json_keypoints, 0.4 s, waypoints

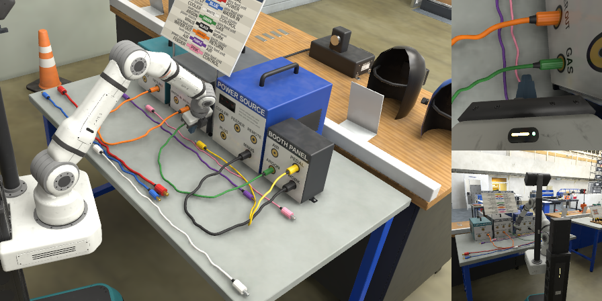R 589 289 43, -5 40 -91, 94 33 9, 0. Base. Camera 35 -1289 1162, 33 74 -59, 93 -36 7
{"arm": {"points": [595.4, 240.9, 152.2, 579.7, 286.2, 41.8, 598.5, 292.8, 43.6]}, "base": [0.0, 0.0, 0.000]}

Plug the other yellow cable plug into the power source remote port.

{"arm": {"points": [595.2, 240.4, 127.8, 579.5, 285.7, 17.4, 598.7, 292.4, 19.2]}}
